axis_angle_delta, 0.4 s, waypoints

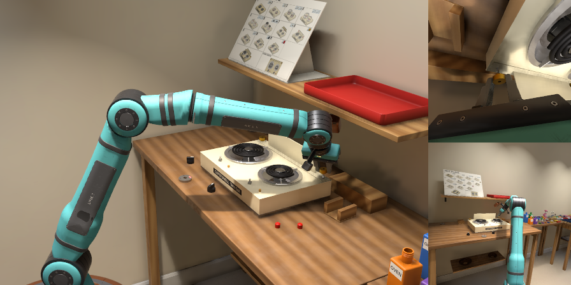R 722 -545 110, 54 18 -83, -32 95 -1, 26. Base. Camera -628 -1351 826, 67 64 -38, 69 -72 -1

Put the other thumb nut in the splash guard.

position: 0.1 0.0 -1.2; rotation: 0.17 0.67 -0.72 0.9; gripper: 0.0
base: 0.0 0.0 0.0
